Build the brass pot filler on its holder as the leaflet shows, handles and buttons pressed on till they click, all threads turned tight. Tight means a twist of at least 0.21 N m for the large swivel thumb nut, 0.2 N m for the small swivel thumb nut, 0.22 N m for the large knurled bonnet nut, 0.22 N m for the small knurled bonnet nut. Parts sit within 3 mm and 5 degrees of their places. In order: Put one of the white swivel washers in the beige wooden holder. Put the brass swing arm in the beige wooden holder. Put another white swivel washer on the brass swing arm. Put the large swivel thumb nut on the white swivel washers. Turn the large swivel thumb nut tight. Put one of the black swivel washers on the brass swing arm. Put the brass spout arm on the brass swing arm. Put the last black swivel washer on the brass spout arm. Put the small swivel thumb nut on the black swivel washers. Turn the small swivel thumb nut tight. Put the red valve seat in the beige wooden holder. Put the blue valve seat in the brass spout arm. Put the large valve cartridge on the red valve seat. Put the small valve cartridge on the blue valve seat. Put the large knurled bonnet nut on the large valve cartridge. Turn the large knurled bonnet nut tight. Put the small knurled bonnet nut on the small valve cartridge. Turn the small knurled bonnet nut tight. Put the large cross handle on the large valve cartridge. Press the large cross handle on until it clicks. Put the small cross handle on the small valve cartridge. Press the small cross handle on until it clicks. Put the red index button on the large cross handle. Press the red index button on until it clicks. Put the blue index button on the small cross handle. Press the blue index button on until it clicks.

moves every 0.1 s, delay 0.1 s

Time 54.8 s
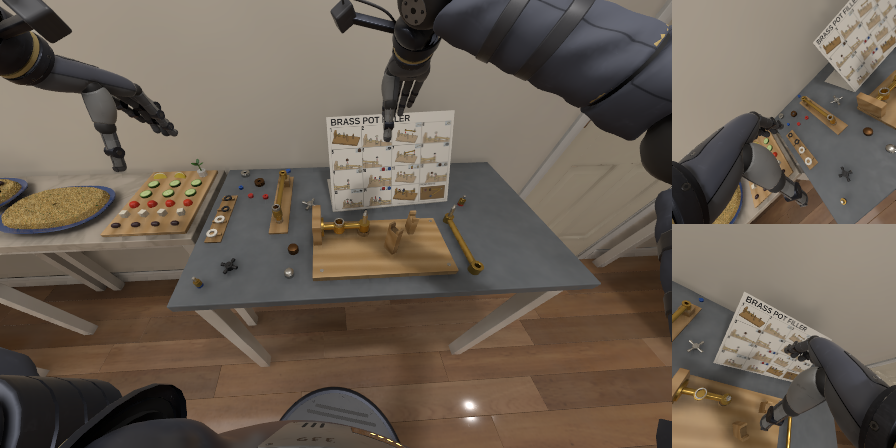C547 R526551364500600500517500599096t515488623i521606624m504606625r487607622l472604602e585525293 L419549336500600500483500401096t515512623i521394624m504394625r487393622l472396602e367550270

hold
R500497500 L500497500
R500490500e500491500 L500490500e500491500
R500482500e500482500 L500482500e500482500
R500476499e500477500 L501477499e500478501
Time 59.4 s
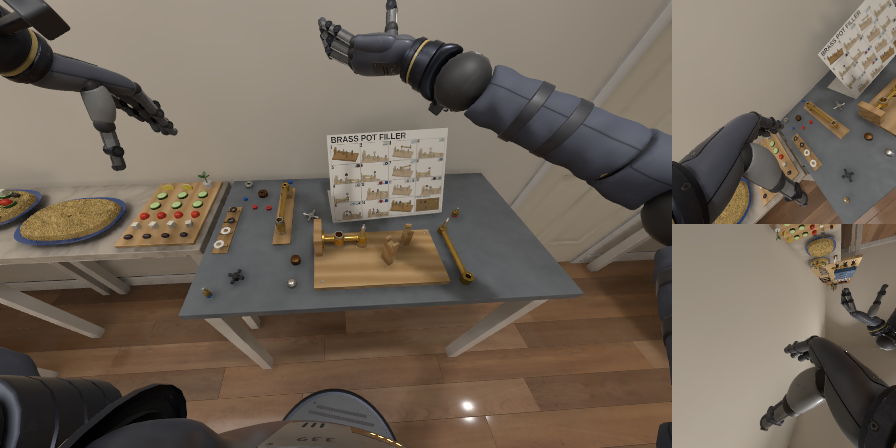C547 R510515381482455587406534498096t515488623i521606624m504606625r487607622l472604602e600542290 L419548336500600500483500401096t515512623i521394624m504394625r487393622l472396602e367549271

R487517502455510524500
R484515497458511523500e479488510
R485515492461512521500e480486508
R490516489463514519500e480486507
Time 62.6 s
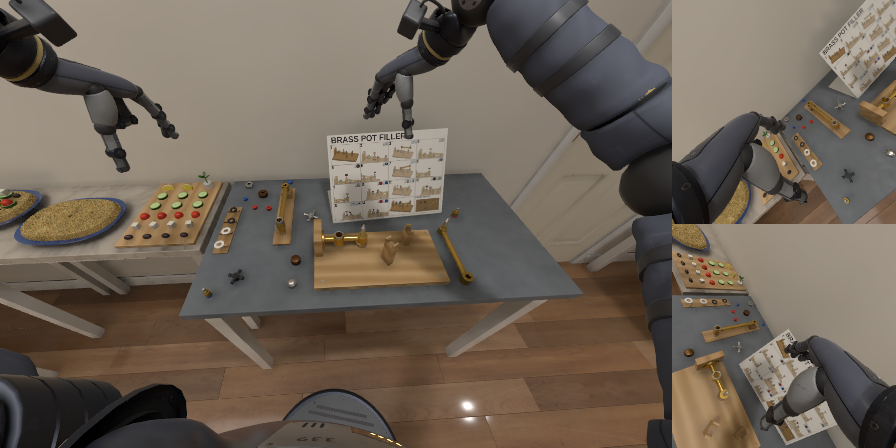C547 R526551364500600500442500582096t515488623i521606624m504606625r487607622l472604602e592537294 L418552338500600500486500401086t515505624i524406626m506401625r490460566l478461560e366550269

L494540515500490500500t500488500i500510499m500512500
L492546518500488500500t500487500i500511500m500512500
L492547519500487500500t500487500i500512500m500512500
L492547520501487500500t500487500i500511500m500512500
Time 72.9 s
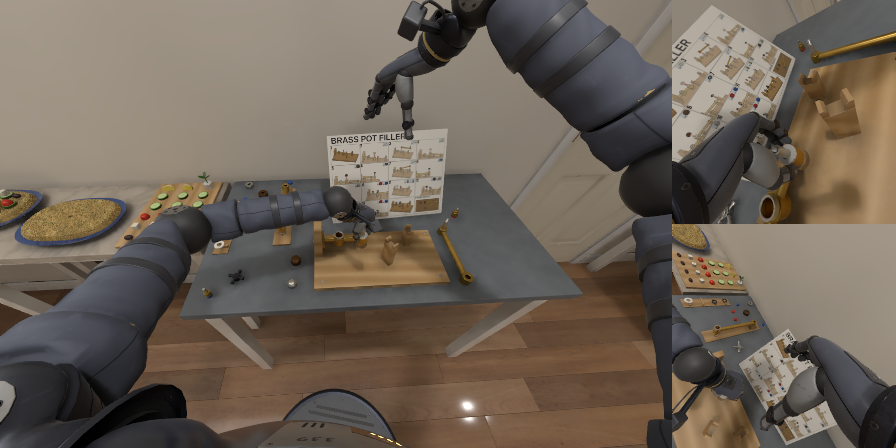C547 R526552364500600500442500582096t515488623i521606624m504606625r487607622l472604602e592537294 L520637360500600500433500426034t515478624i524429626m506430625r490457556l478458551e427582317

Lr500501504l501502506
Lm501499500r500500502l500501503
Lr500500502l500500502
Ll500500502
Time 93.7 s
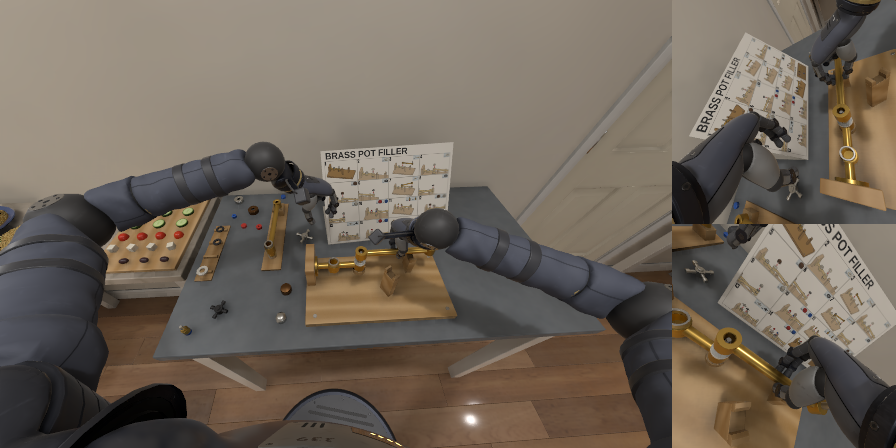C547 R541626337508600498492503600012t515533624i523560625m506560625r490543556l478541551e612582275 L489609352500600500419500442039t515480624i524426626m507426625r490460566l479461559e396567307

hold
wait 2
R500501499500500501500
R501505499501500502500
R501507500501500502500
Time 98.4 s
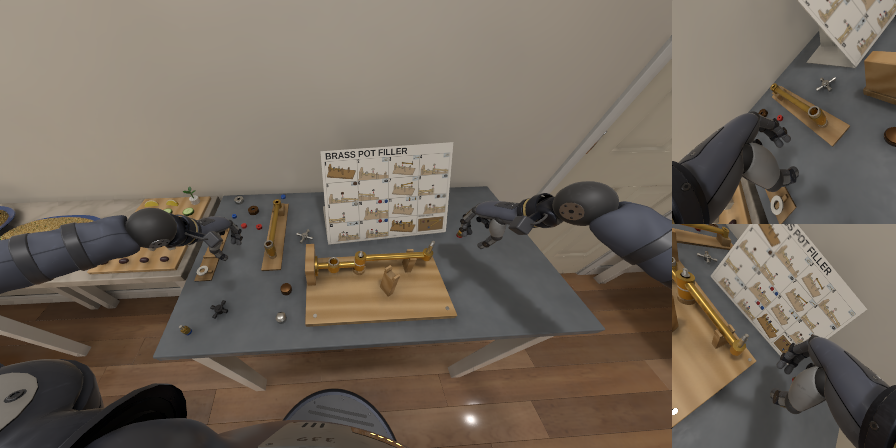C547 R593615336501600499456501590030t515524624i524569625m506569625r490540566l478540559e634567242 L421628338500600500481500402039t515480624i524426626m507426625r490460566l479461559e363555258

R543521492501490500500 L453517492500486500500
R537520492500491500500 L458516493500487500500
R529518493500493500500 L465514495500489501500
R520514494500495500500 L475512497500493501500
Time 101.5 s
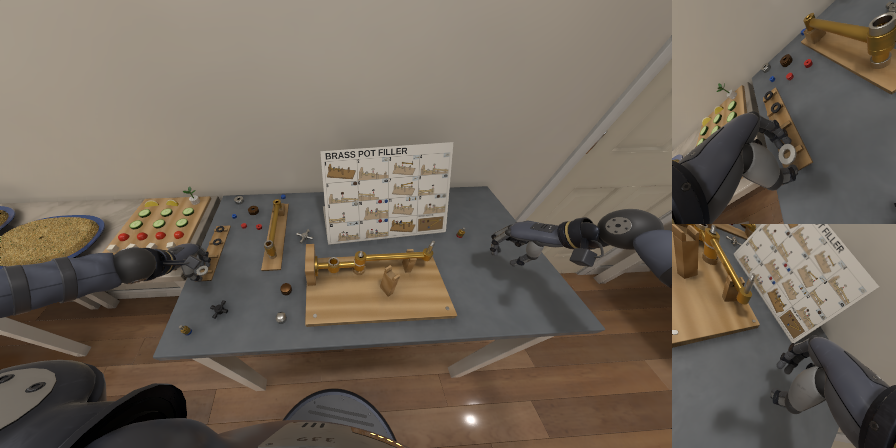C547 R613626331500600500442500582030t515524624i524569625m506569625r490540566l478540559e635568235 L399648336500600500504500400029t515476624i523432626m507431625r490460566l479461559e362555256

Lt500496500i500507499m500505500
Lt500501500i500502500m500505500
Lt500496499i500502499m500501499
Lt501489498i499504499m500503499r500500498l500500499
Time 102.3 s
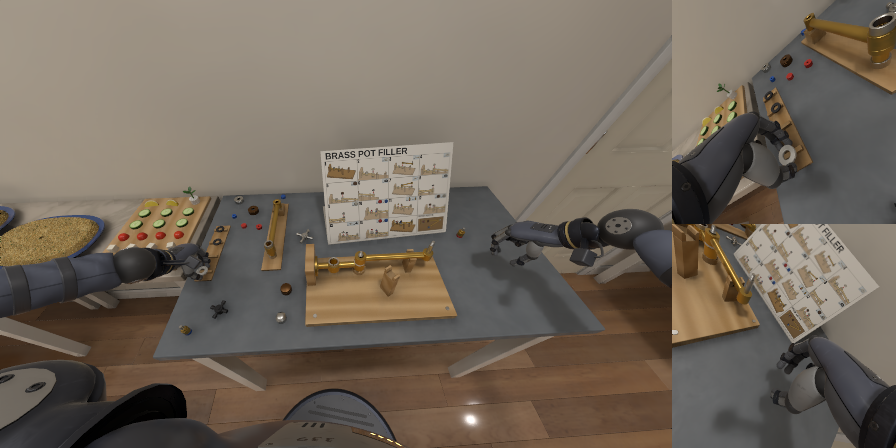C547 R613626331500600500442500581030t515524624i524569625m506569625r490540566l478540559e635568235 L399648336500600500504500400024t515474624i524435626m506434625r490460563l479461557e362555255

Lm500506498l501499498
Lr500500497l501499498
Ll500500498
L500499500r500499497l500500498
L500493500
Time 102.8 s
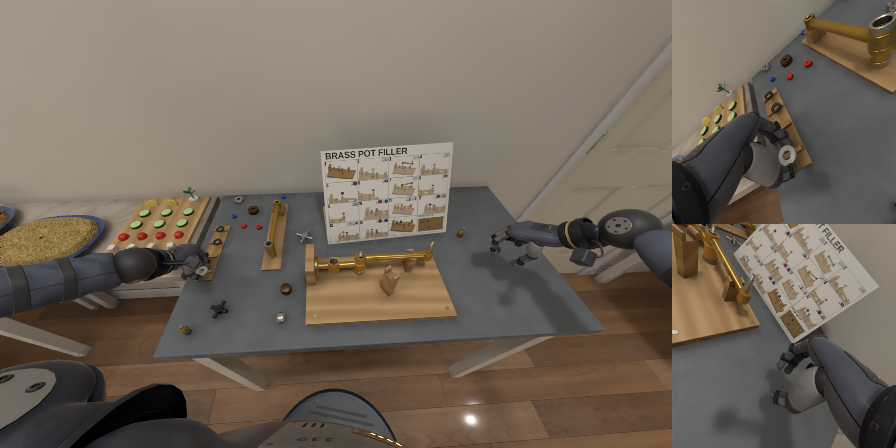C547 R613626331500600500442500581030t515524624i524569625m506569625r490540566l478540559e635568235 L399648336500600500504500400024t515474624i524435626m506434625r490460559l479460554e362555255

L501487500r500499498l500499498
L504484500
L509483500
L520481501500501500500r500499499l500499499
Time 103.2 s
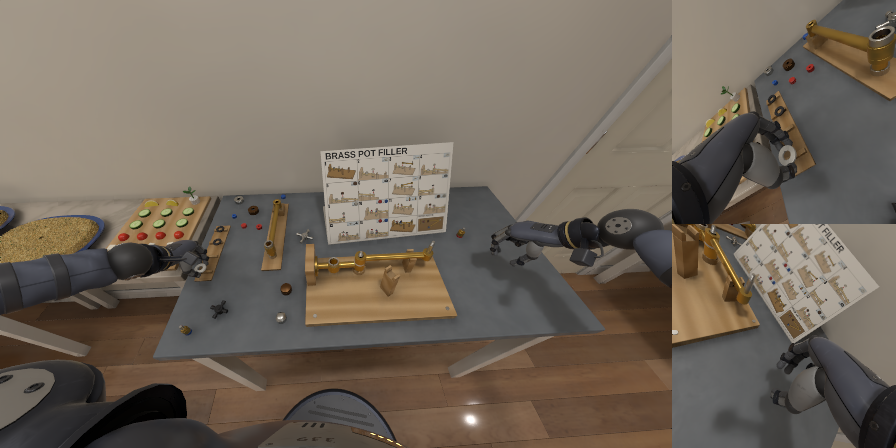C547 R613626331500600500442500581030t515524624i524569625m506569625r490540566l478540559e635568235 L400643336500600500504500400024t515474624i524435626m506434625r490459557l478459552e362553254

L532480502500502500500
L541480503500502500500
L545480503500502500500r499498499
L547481504500502500500
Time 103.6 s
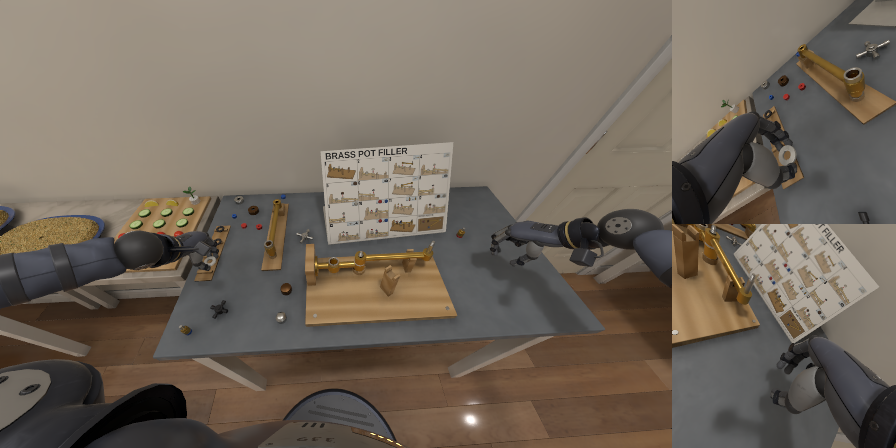C547 R613626331500600500442500582030t515524624i524569625m506569625r490540566l478540559e635568235 L414634337500600501502501400024t515474624i524435626m506434625r490458556l478458551e363556259

L548481504500502500500t501487497
L548482503500502500500t501486497i498508498m500506498e512514535
L548483503500502500500t502484496i498509497m500507497
L549484503500503500500t502483495i498510497m500508497
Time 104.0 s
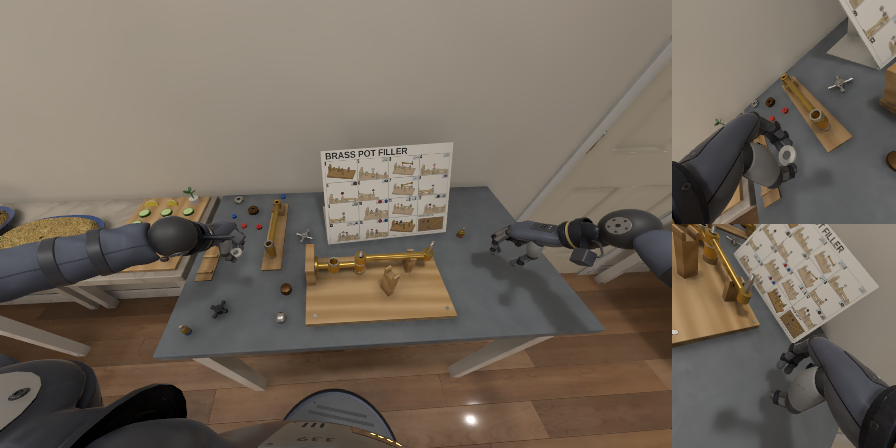C547 R613626331500600500442500582030t515524624i524569625m506569625r490540566l478540559e635568235 L436626338500600501499501400024t515474624i524435626m506434625r490457556l478458551e368563273

L550487502499503500500t502482495
L550488502499502500500
L550488502500502500500e532510544
L550490501500503500500
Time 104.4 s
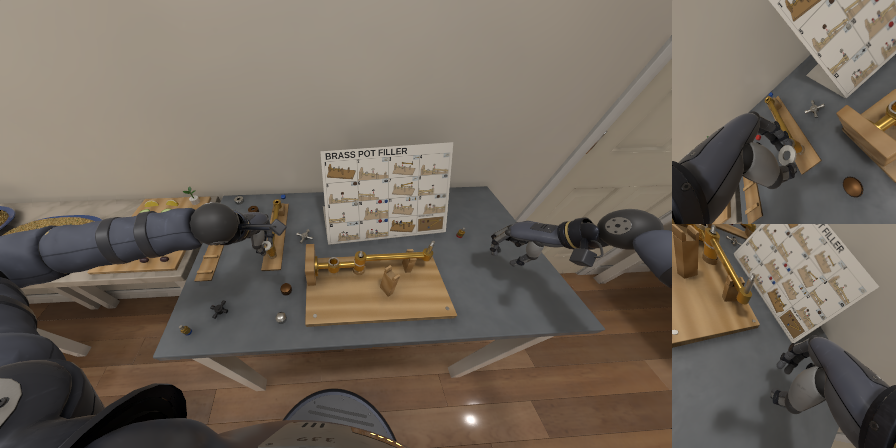C547 R613626331500600500442500582030t515524624i524569625m506569625r490540566l478540559e635568235 L457620339500600500495500400024t515474624i524436625m506434625r490457556l478458551e380569292

L550492500
L551494499500502500500
L551496499501502500500
L551498498501502500500e547506530
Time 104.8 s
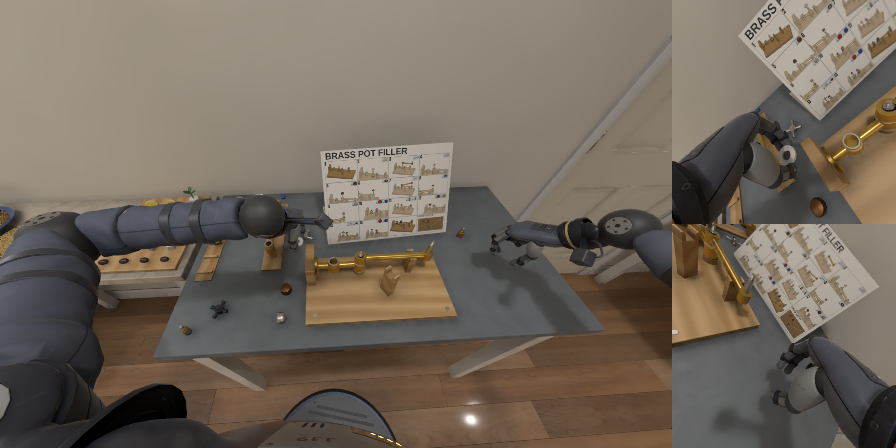C547 R613626331500600500442500582030t515524624i524569625m506569625r490540566l478540559e635568235 L480617338500600500492500400024t515474624i524436625m506434625r490457556l478458551e399574308

L551500497500502499500
L550503496500502499500
L549506495500502500500
L543508495
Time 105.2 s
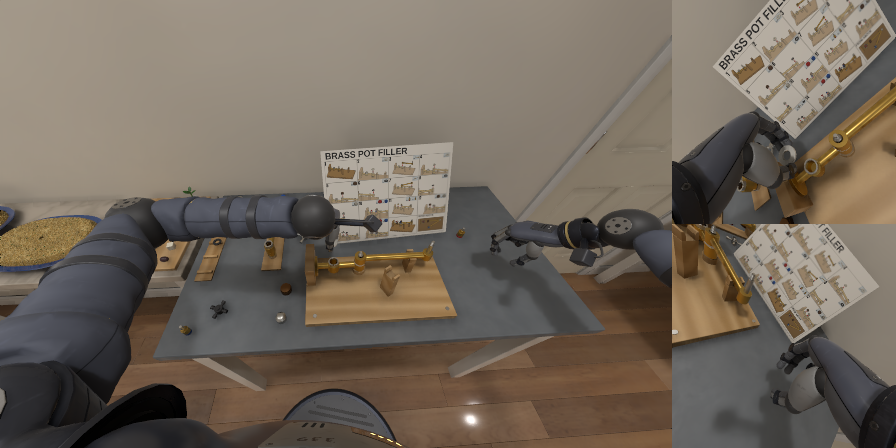C547 R613626331500600500442500581030t515524624i524569625m506569625r490540566l478540559e635568235 L502617337500600500489500401024t515474624i524436625m506434625r490457556l478458551e421577317

L535509496500501500500e534506507
L524509497e522503504
L514507498
L506504499
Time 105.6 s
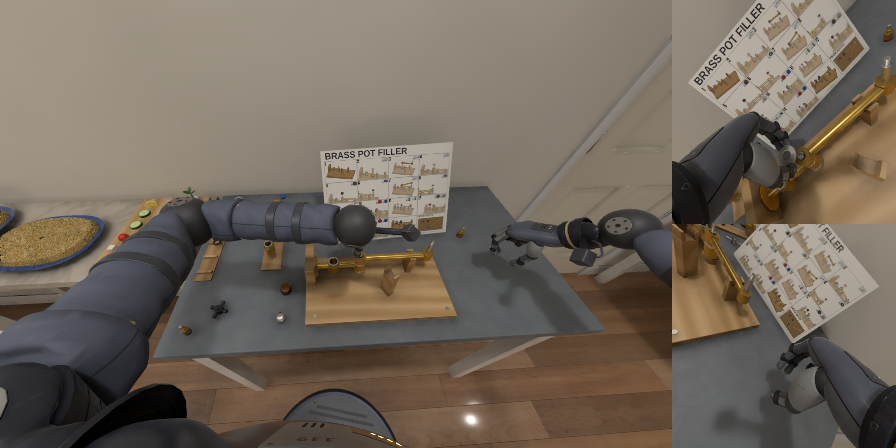C547 R612626331500600500442500581030t515524624i524569625m506569625r490540566l478540559e635568235 L515621335500600500488500401024t515474624i524436625m506434625r490457556l478458551e432579319

L501502499
hold
hold
hold
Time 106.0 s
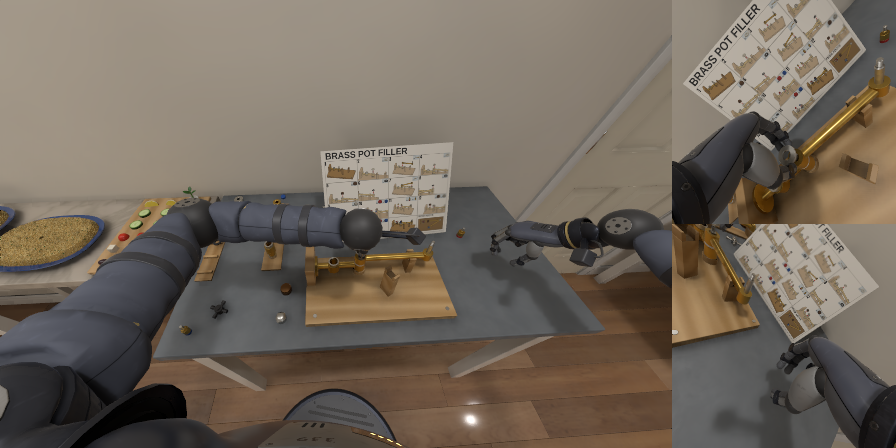C547 R613626331500600500442500582030t515524624i524569625m506569625r490540566l478540559e635568235 L516622335500600500488500401024t515474624i524436625m506434625r490457556l478458551e433579319

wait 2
L500502501
L500505502
L500507501
L500508500
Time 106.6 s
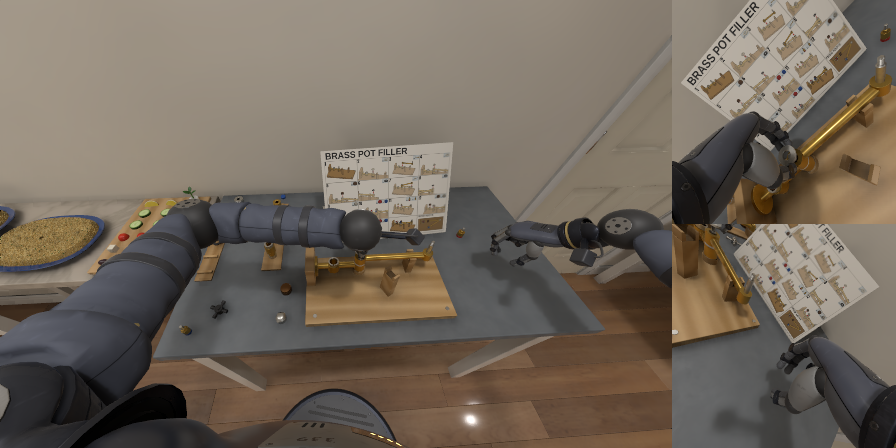C547 R613626331500600500442500581030t515524624i524569625m506569625r490540566l478540559e635568235 L517624335500600500488500401024t515474624i524436625m506434625r490457556l478458551e433580319

L500509500
L500509500
L499507500
L499505500t502487497i499507498m500506498
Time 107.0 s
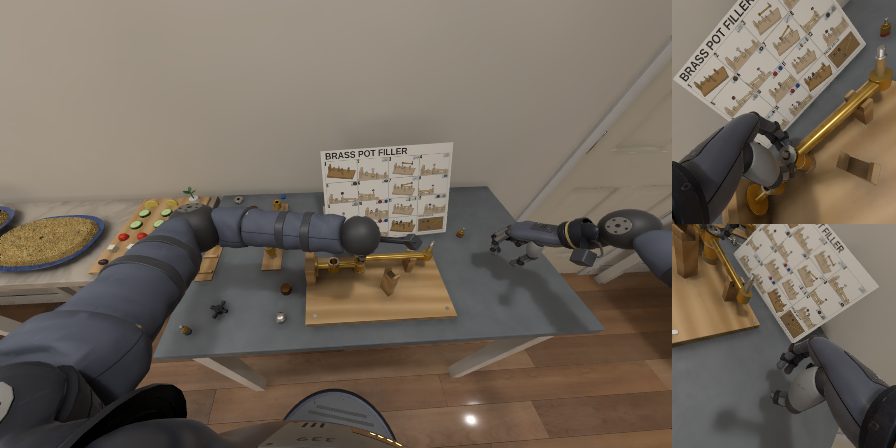C547 R613626331500600500442500581030t515524624i524569625m506569625r490540566l478540559e635568235 L517628335500600500488500401024t515474624i524436625m506434625r490457556l478458551e432582318

Lt501495499i500503499m500502499
Lt500501500i500499500m500499500
L500501500t500502500i500498500m500498500
Lt500503500i500497500m500497500
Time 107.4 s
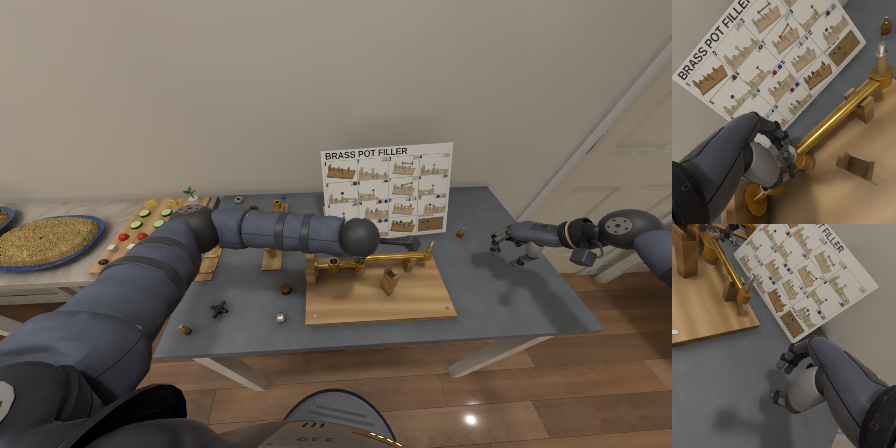C547 R613626331500600500442500582030t515524624i524569625m506569625r490540566l478540559e635568235 L516628335500600500488500401027t515476624i524434626m506433625r490457556l478458551e432582318

Lt500504500i500496500m500496500
Lt500505500i500493500m500494500r500502504l501502503
Lt500503500l501503504
Lr500502507l500501504
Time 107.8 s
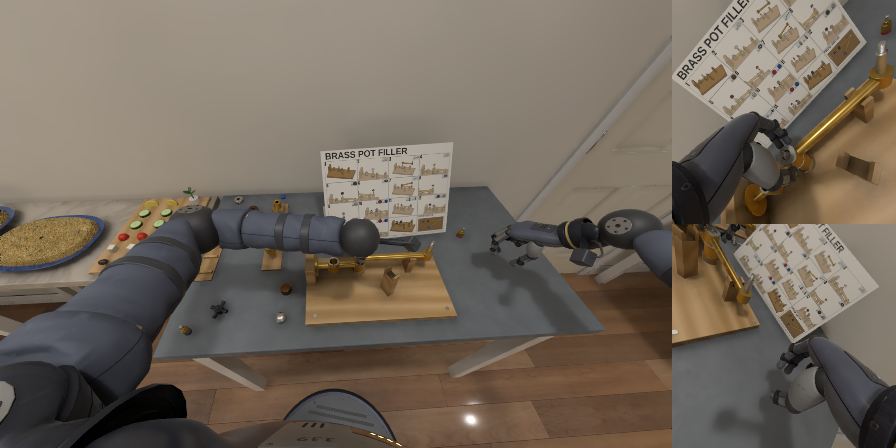C547 R613626331500600500442500581030t515524624i524569625m506569625r490540566l478540559e635568235 L516628335500600500488500401038t514480624i524427625m506427625r490459559l478460553e432583318

Lr500500504l500501502
Lr500500502l500500502
Lr500500502
Lr500500502l501500502
Lr500500502
Lr500500502l500500502
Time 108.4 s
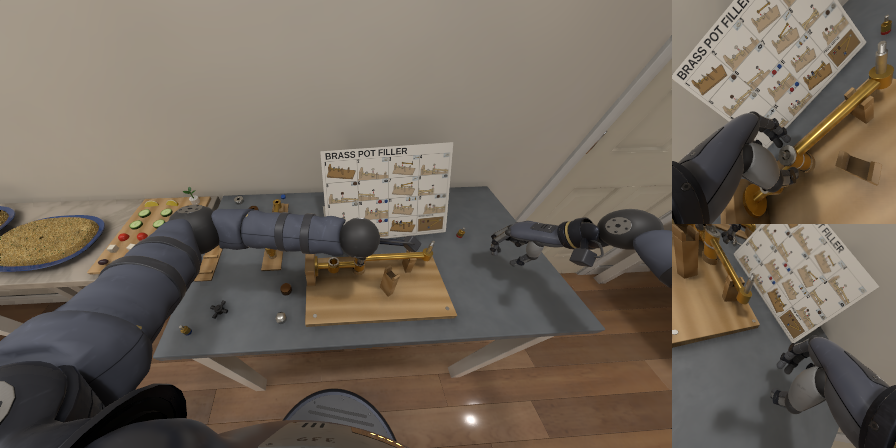C547 R613626331500600500442500581030t515524624i524569625m506569625r490540566l478540559e635568235 L517628335500600500488500401039t514481624i524426625m506426625r490459564l479460557e432583318

R498499499t500496500i500505500m500505500 L500498500l500500502
R490496497t500494500i500506500m500506500 L500491500
R480491495500501500500 L499482500500501500500r500501501
R468487493 L494479501500502500500l501501501
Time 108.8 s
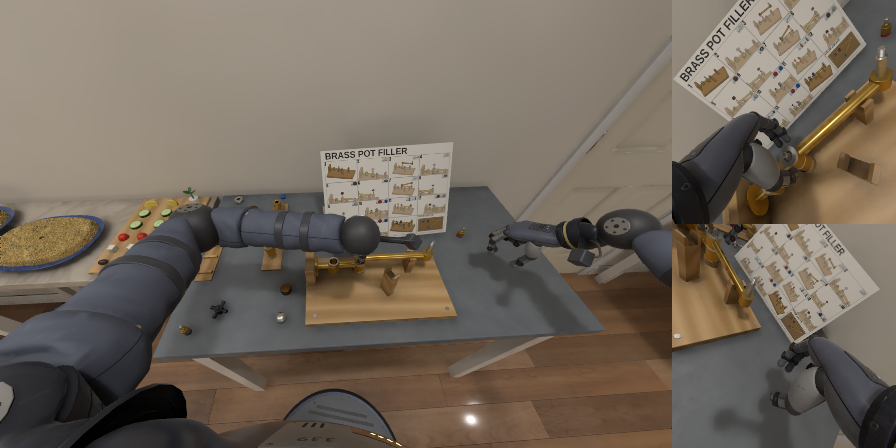C547 R608624330500600500442500582040t514519624i524575625m506574625r490540566l478540559e635568234 L516625335500600500487500401039t514481624i524426625m506426625r490459566l478460559e432581318

R459484492500501500500 L487480503500503500500e484486502
R453482492500501500500 L474479506500506500500e469484498
R451483492500501500500 L464475510500509500500e456483493
R450484493500501500500 L458474512500511500500e449481488
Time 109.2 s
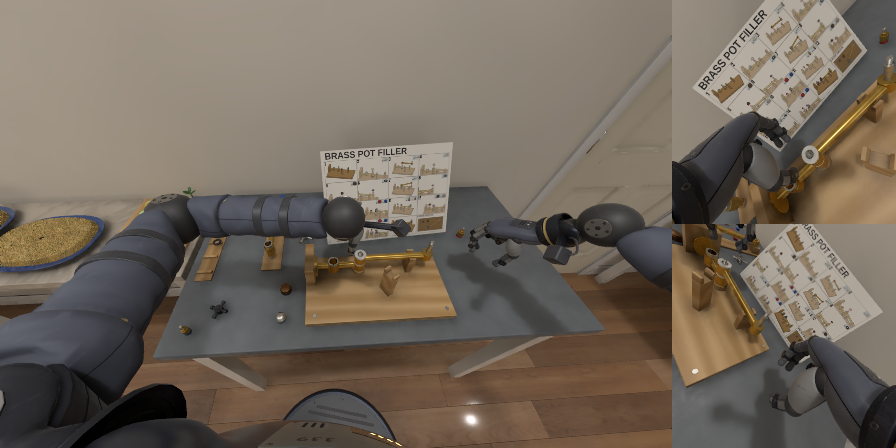C547 R589617327500600500444500583042t514518624i524575625m506575625r490540566l478540559e635567235 L506615338500600500478500402039t515481624i524426625m506426625r490460566l479461560e420575317

R450485494e496500518 L456474512500512500500e447480483
R450487495 L456474512500513500500e449481478
R450488496 L456474513500513500500e451482474
R449490496 L456474513500512500500e456483472
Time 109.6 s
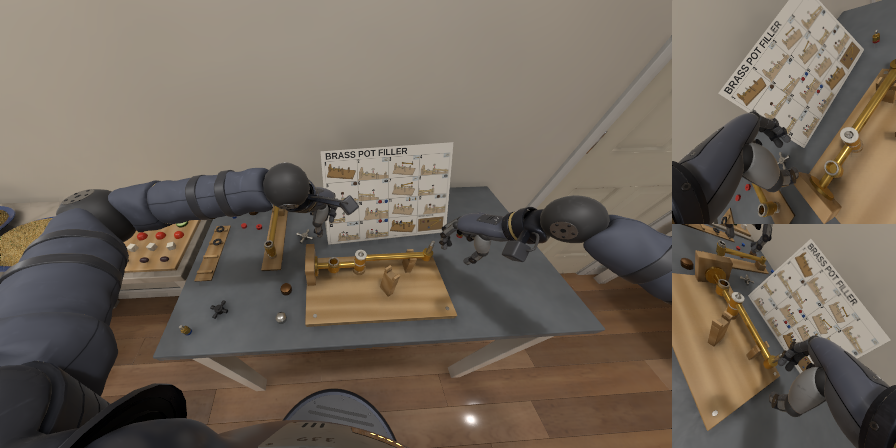C547 R567611325500600500444500583042t514518624i524575625m506575625r490540566l478540559e633568245 L487603344500600501460501408039t515481624i524426625m506426625r490460566l479461560e397566309

R449490497 L456474513499512500500
R449492497 L456475514499513500500
R449494497 L455475514500513500500
R449496497 L455476514500512500500
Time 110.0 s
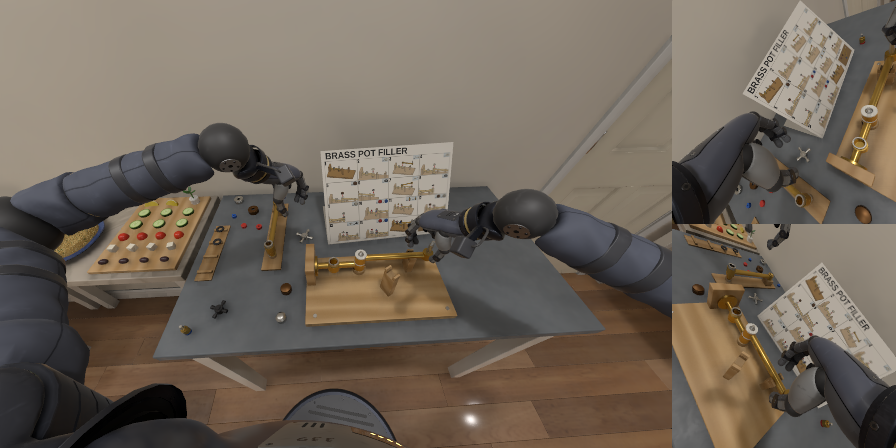C547 R544608324500600500444500583042t514518624i524575625m506575625r490540566l478540559e626571261 L468592350500600500444500417039t515481624i524426625m506426625r490460566l479461560e382560296

R449497498 L455476514500512500500
R448499498e468506540 L455477514500512500500
R448501498500499500500e464504539 L454479514500512500500
R449502498e460505536 L454480513500512501500
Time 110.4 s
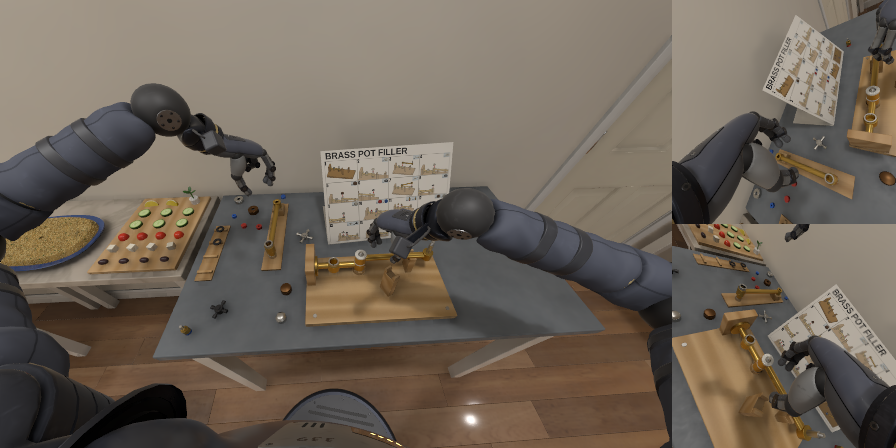C547 R522607323500600500444500583042t514518624i524575625m506575625r490540566l478540559e611574279 L448582356501600500430500429039t515481624i524426625m506426625r490460566l479461560e375557287

R449504498e459507532 L455481513500511501500
R449508498 L459484512500509500500
R450510498500499500500 L466487510500508500500
R451513498 L475491508500506501500
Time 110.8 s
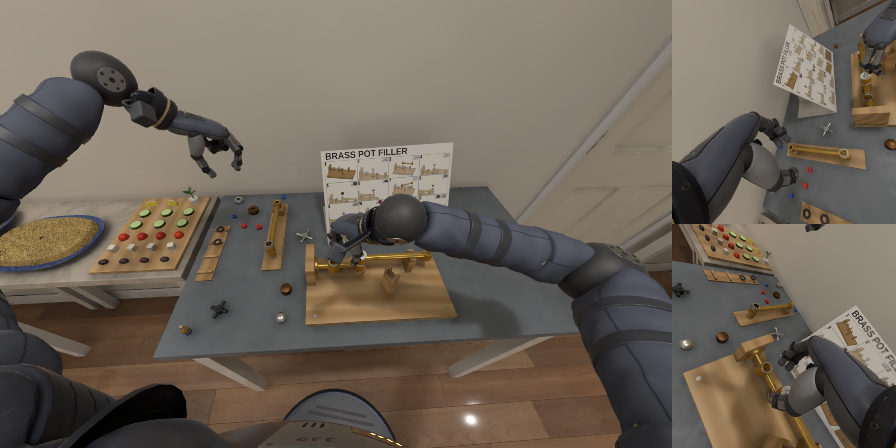C547 R499611323501600500443500582042t514518624i524575625m506575625r490540566l478540559e592578292 L430575362501600500420501440039t515481624i524426625m506426625r490460566l479461560e374556285

R452515498 L483495505500504501500
R453518498 L492498502
R454522498e458509509
R457527498500499501500
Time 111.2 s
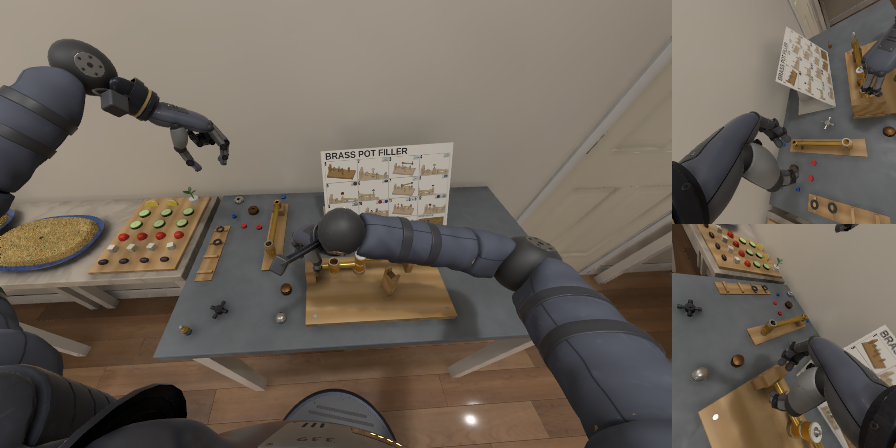C547 R478619322501600500443501582042t514518624i524575625m506575625r490540566l478540559e572583298 L425574363500600500418500442039t515481624i524426625m506426625r490460566l479461560e374555285

R462530498
R471532498
R480531498
R489526498
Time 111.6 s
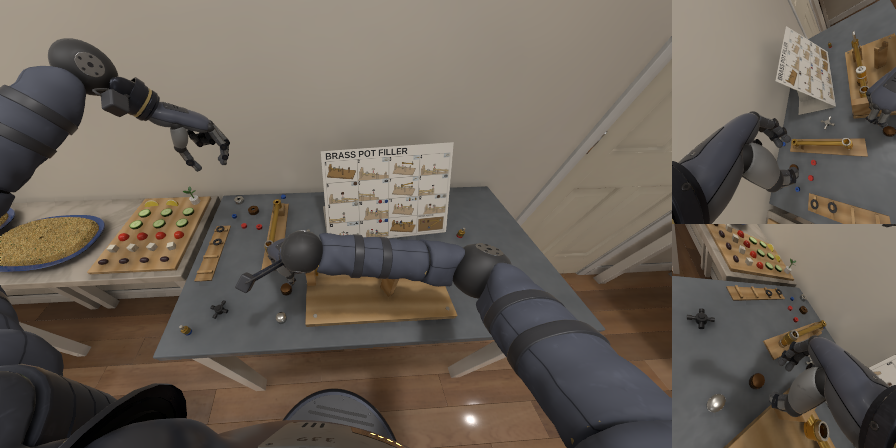C547 R465632321500600499442501582042t514518624i524575625m506575625r490540566l478540559e560589297 L425574363500600500418500442039t515481624i524426625m506426625r490460566l479461560e374555285

R496518499
R499510500 L500500500
R500504500 L500500500
hold
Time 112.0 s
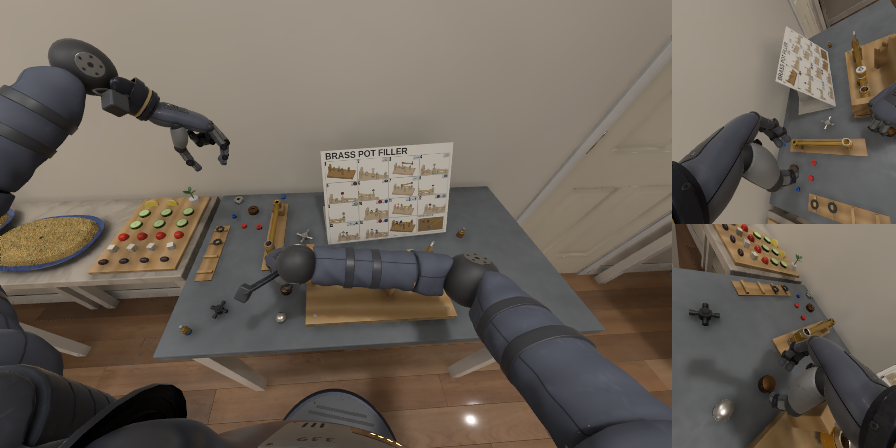C547 R463638321500600500442500582042t514518624i524575625m506575625r490540566l478540559e559592295 L425574363500600500418500442039t515481624i524426625m506426625r490460566l479461560e374555285

R501500500
hold
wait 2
R500509500
R501519500
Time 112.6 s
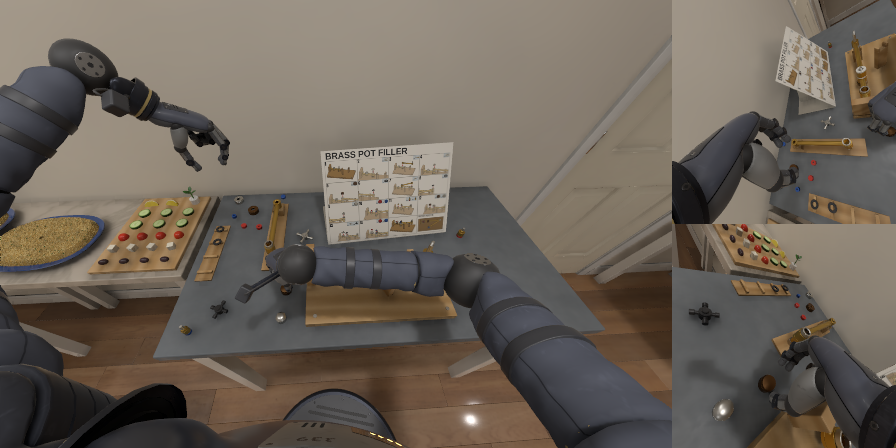C547 R463639321500600500442500582042t514518624i524575625m506575625r490540566l478540559e559593295 L425574363500600500418500442039t515481624i524426625m506426625r490460566l479461560e374555285

R501524500e501508496
R501523500
R500518500
R500512500e499511493
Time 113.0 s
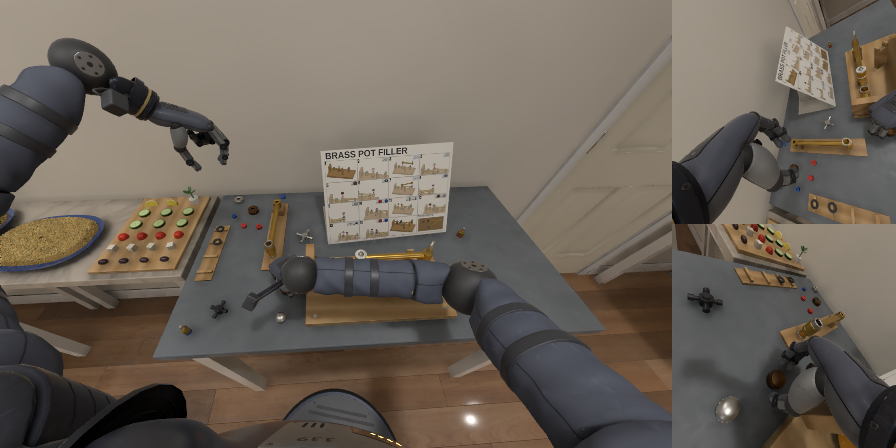C547 R464648321500600500442500582042t514518624i524575625m506575625r490540566l478540559e559597293 L425573363500600500418500442039t515481624i524426625m506426625r490460566l479461560e374555285

R500506499e499509494
hold
hold
Rt501505500i500497500m500496500
Rt501506500i500496500m500495500
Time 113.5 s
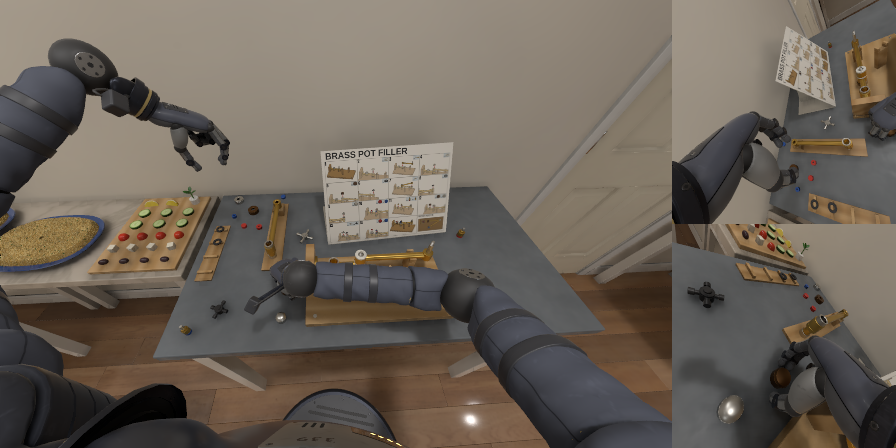C547 R464650321500600500442500582041t515519624i524575625m506574625r490540566l478540559e559599291 L425574363500600500418500442039t515481624i524426625m506426625r490460566l479461560e374555285

hold
Rt500504500i500496500m500495500
Rt500504500i500496500m500495500
Rm500498500
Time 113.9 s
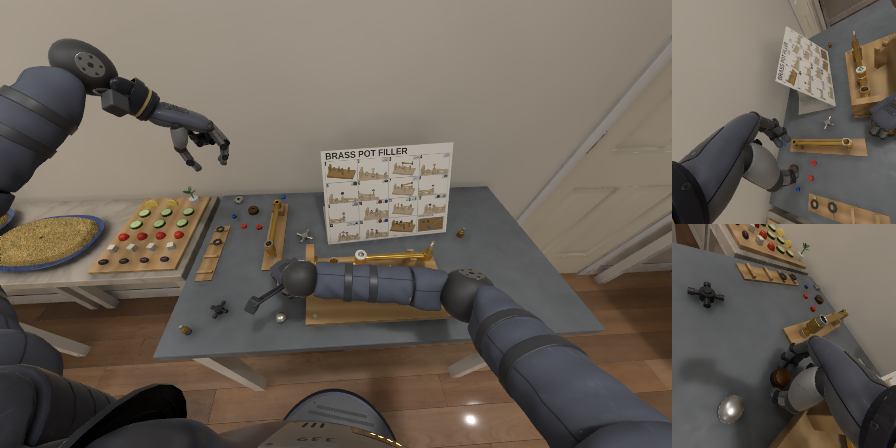C547 R464650321500600500442500582029t515525624i524569625m506568625r490540566l478540559e559599291 L425574363500600500418500442039t515481624i524426625m506426625r490460566l479461560e374555285

Rt500504500i500496500m500501500
Rt500499500i500496500
Rt500501500i500501501m500499500
Rt500508498i499498499m500495499r500500499
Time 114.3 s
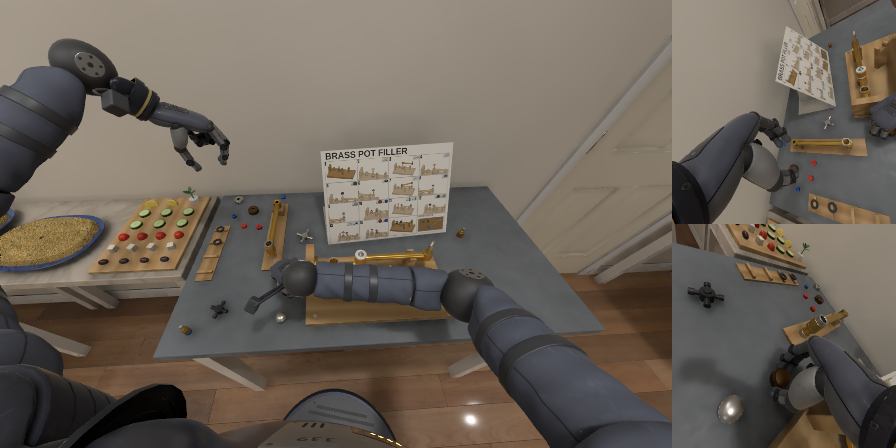C547 R464650321500600500442500582028t515525625i524567626m506569625r490540566l478540559e559599292 L425574363500600500418500442039t515481624i524426625m506426625r490460566l479461560e374555285

Rt501515497i499496499m500493498r500500497l501500497
Rt501509498i499497499m500496499
Rt501509498i500496499m500495498r500500497
Rt501510497i499494498m500494498r500500497l501500498
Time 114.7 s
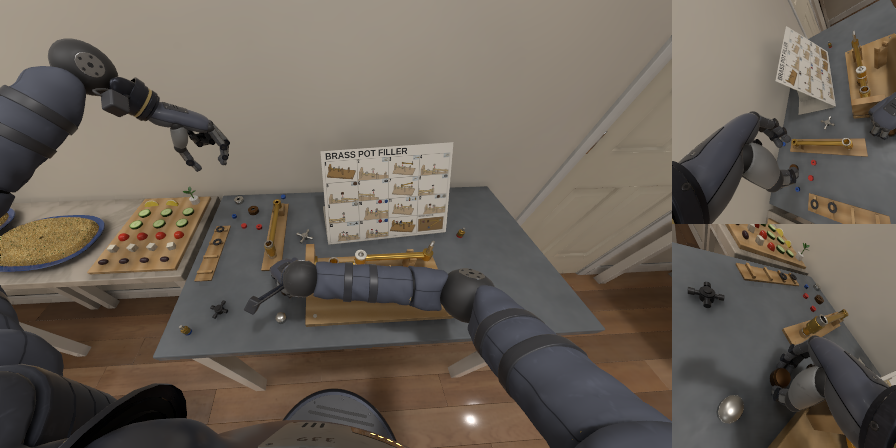C547 R464650321500600500442500582025t515527624i524567625m506567625r490540562l479540556e559599291 L425574363500600500418500442039t515481624i524426625m506426625r490460566l479461560e374555285

Rt500511497l500500498
Rt500513497i499494499m500493498r500500497l500500498
Rr500500497l500500498
R500499500l500501498
R500493500r500501497l500501498
R500486500
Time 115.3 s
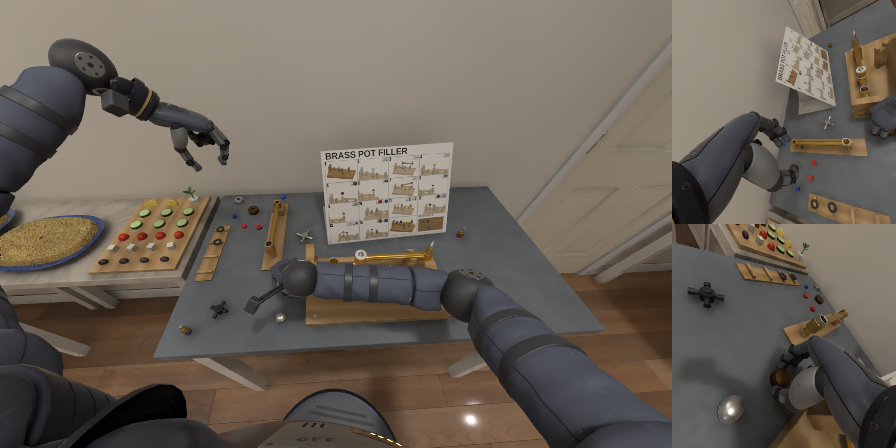C547 R464650321500600500442500582025t515528624i523567625m506567625r490540559l479540553e559599292 L425574363500600500418500442039t515481624i524426625m506426625r490460566l479461560e374555285

R502476501
R503467501500499500500t501513496i499493498m500492497r499501499l500501499
R508458502500497500500t501515496i499492498
R514454503500495500500t502517495i499491498m500491497r499501499l500501499e515475512
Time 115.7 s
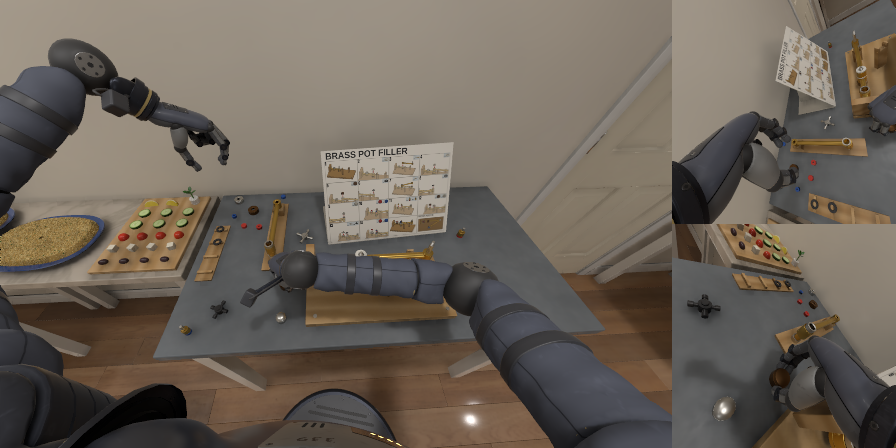C547 R465638321500600500441500581024t515528624i524567625m506566625r490541557l478541552e561593295 L425574363500600500418500442039t515481624i524426625m506426625r490460566l479461560e374555285

R522455505500493500500t502518495r500502499e524473510
R530460506500491500500e532476505
R540470507500490500500e541481499
R546481507500489500500e547485493
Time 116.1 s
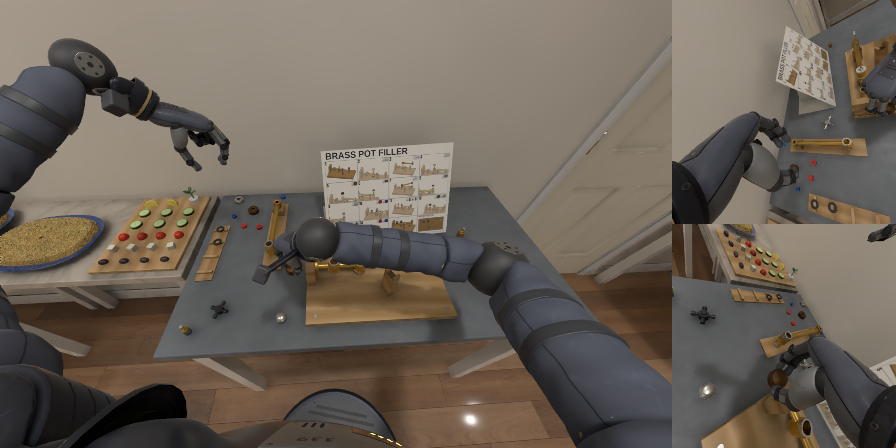C547 R476620324500600500432499573023t515528624i524567626m506566625r490543556l478542551e575583297 L425574363500600500418500442039t515481624i524426625m506426625r490460566l479461560e374555285

R550492508500489500500
R551499510500490500500
R550505512499491500500
R547506514499492500500
